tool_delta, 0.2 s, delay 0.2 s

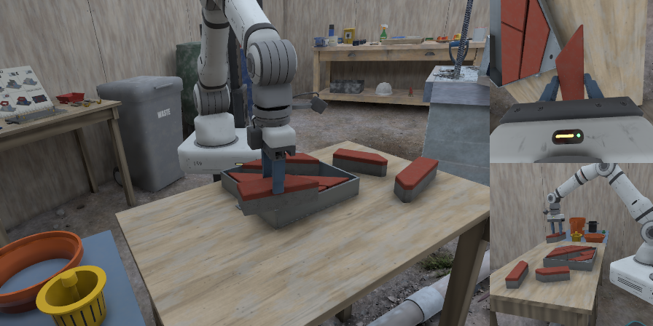R 36 284 572, -2 100 6, 26 6 -96, 50. Base. Camera 416, -3 39 92, 100 7 0

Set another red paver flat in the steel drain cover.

R568416502505502524488
